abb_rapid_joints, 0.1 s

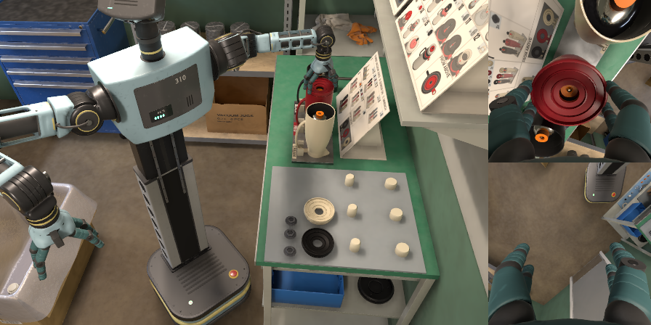R joints 8 106 3 110 -71 95 111, 380 -418 492, 0 0 -100, 0 100 0, 112, tips 19 -66 131, 19 66 131, -19 66 131, -19 -66 131. L joints -56 33 75 87 -118 93 -162, 43 678 256, 0 0 -100, -27 -96 -1, 99, tips 19 56 131, 19 -59 131, -19 -58 131, -19 57 132. Torso joints 910. Base. Camera 1029 -362 1284, -58 38 -72, 58 81 -4
T_ROB_R: MoveAbsJ [8.0,105.9,3.2,110.5,-71.1,94.9,110.6], vmax, fine, tool0;
T_ROB_R: g_MoveTo 111.7;
T_ROB_R: Set_thumb [18.6,-65.9,131.2];
T_ROB_R: Set_index [18.6,65.7,131.2];
T_ROB_R: Set_middle [-18.6,65.7,131.2];
T_ROB_R: Set_ring [-18.6,-65.7,131.2];
T_ROB_L: MoveAbsJ [-56.5,33.4,74.9,87.1,-117.8,92.7,-162.2], vmax, fine, tool0;
T_ROB_L: g_MoveTo 98.9;
T_ROB_L: Set_thumb [18.6,56.5,131.3];
T_ROB_L: Set_index [18.6,-58.7,131.3];
T_ROB_L: Set_middle [-18.6,-58.3,131.5];
T_ROB_L: Set_ring [-18.6,57.1,131.6];
Set_torso [909.5];
Set_base [0.0,0.0,0.0];

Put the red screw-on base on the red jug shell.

T_ROB_R: MoveAbsJ [7.8,105.9,3.3,110.5,-71.1,94.9,110.6], vmax, fine, tool0;
T_ROB_L: MoveAbsJ [-56.0,33.7,74.8,86.3,-117.8,93.1,-160.3], vmax, fine, tool0;
T_ROB_L: g_MoveTo 105.0;
T_ROB_L: Set_thumb [18.6,61.0,131.3];
T_ROB_L: Set_index [18.6,-62.7,131.2];
T_ROB_L: Set_middle [-18.6,-62.3,131.5];
T_ROB_L: Set_ring [-18.6,61.0,131.6];
